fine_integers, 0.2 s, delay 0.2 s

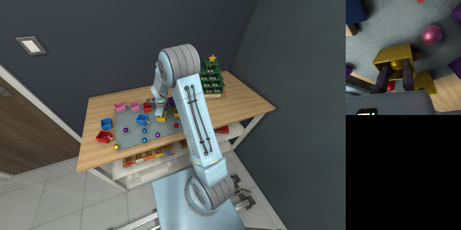R 540 60 38, 1 0 -100, 89 -45 0, 26. Base. Camera 14 160 625, 63 -21 -75, -32 -95 0
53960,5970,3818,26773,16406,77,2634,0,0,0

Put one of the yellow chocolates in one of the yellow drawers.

53994,5970,3784,26773,16408,86,4134,0,0,0
